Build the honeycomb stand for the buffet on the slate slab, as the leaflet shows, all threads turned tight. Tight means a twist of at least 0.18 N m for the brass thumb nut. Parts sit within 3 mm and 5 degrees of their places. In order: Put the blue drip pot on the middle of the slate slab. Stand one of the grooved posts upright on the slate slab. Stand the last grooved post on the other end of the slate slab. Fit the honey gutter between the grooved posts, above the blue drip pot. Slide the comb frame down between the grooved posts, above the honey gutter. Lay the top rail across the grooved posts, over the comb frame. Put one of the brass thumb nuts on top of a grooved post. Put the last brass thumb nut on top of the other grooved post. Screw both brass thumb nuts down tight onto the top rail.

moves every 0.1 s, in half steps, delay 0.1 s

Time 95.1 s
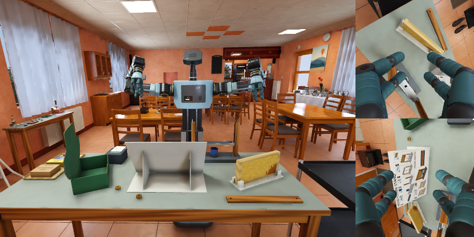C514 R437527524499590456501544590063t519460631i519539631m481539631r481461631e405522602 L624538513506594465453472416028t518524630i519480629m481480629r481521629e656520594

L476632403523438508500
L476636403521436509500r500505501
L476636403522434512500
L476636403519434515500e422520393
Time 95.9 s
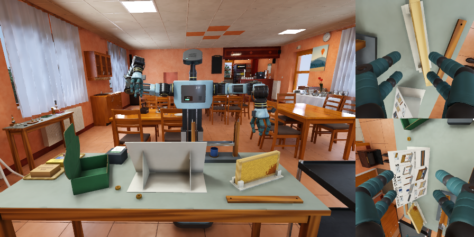C514 R437527523499590456501544590063t519460631i519539631m481539631r481461631e405522602 L616584480504600498526497404041t518529631i519471631m481471631r481529631e631527556

L492586462503472508500
L495562476500482506500
L498536487499490504500
hold
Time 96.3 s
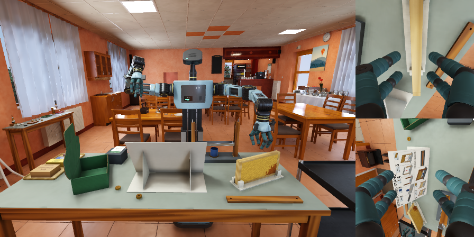C514 R437527524499590456501544590063t519460631i519539631m481539631r481461631e405522602 L615595474500600501538500408041t518529631i519471631m481471631r481529631e623532551

hold
hold
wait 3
L503500503
hold
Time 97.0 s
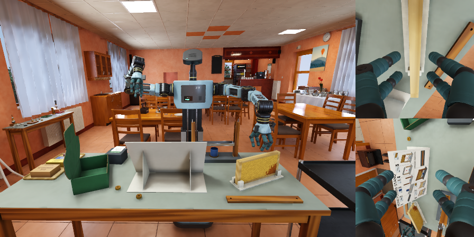C514 R437527524499590456501544590063t519460631i519539631m481539631r481461631e405522602 L615597474500600500539500408041t518529631i519471631m481471631r481529631e622533550

hold
hold
L502518504
L502538504
L500556506
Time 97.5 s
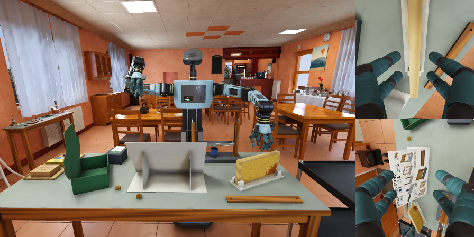C514 R437527524499590456501544590063t519460631i519539631m481539631r481461631e405522602 L615598474500600500539500408041t518529631i519471631m481471631r481529631e621534550

L500564503
L500562503499500499500
L500550503
L500532503
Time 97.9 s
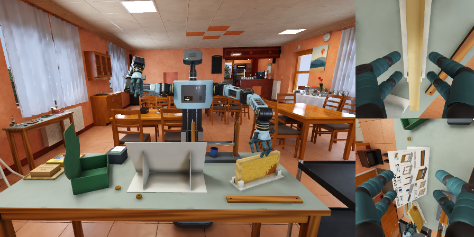C514 R437527524499590456501544590063t519460631i519539631m481539631r481461631e405522602 L615607474500600500539500408041t518529631i519471631m481471631r481529631e619538549

hold
L502506504
Lt500494500i500506500m500505500r500494500
Lt500488500i500512500m500512500r500488500
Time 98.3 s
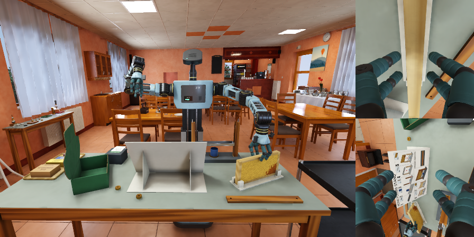C514 R437527524499590456501544590063t519460631i519539631m481539631r481461631e405522602 L615611473500600500540500408041t518529631i519471631m481471631r481529631e618540549

L502498504t500488500r500488500
Li500511500m500511500r500489500
Lt500501500i500505500m500505500r500495500
Lt500494498i500508497m500507497r500492497
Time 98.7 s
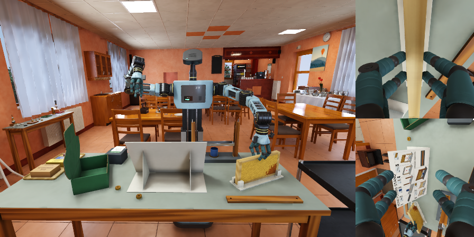C514 R437527524499590456501544590063t519460631i519539631m481539631r481461631e405522602 L615611473500600500539500408022t518519632i519481632m481481632r481519632e618540549

Lt500484494i500521491m500521491r500478490
Lt500476489i500532483m500532483r500466481
Lt500476488i500533481m500534481r500465480
hold
Li500534480m500534480
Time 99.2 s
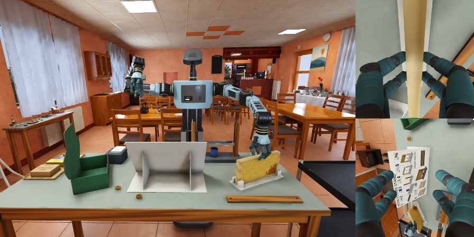C514 R437527524499590456501544590063t519460631i519539631m481539631r481461631e405522602 L615612473500600500540500408018t518517630i519482631m481482631r481517631e618540549

Lm500535480r500466480
Li500535479m500535479r500466479
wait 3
L500494503
L500478503
L499460504
L499436504
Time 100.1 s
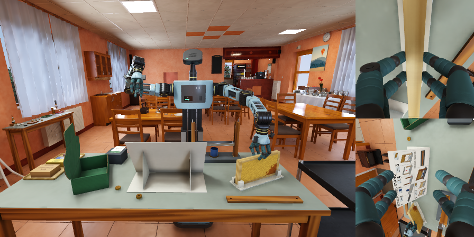C514 R437527523499590456501544590063t519460631i519539631m481539631r481461631e405522602 L615610473500600500540500408018t518517630i519482631m481482631r481517631e619539549

L499424507
L500418506
L500430506
L499452504
